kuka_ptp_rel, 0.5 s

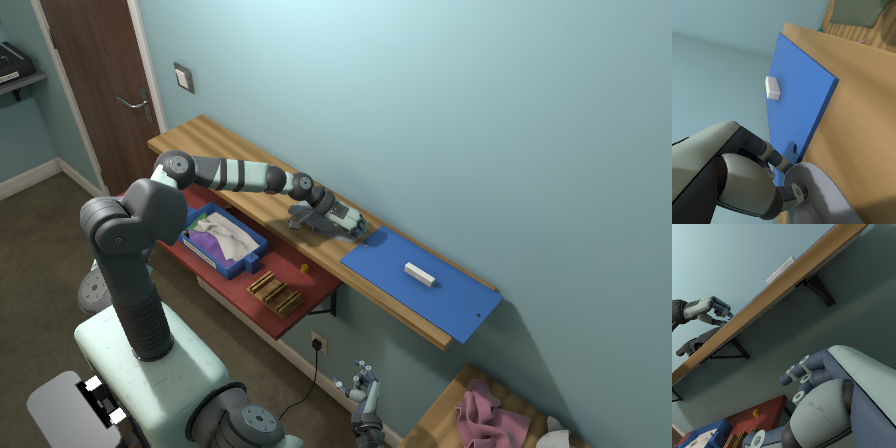R joints 50 74 70 119 -40 -15 -37, 393 -142 1029, 6 100 -2, 100 -6 0, 37, tips 12 5 105, 13 73 106, 5 37 62, -9 34 56. L joints 120 27 44 80 1 -22 -98, 644 73 1144, 46 -12 -88, -15 97 -21, 1, tips 12 -29 104, 13 -49 105, 5 -37 62, -8 -34 56. Torso joints 839. Base. Camera -102 -579 2116, 52 51 -69, 71 -71 1

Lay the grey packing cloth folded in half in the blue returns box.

R: PTP_REL {A1 0.02, A2 -0.03, A3 0.01, A4 -0.05, A5 0.01, A6 0.00, A7 0.05}
L: PTP_REL {A1 -0.09, A2 0.03, A3 -0.07, A4 -0.24, A5 -0.09, A6 -0.21, A7 -0.06}
L: GRIP(0.2)
L: SET_thumb({thumb_x 0.7, thumb_y -6.8, thumb_z 0.3})
L: SET_index({index_x 1.9, index_y 6.9, index_z -1.0})
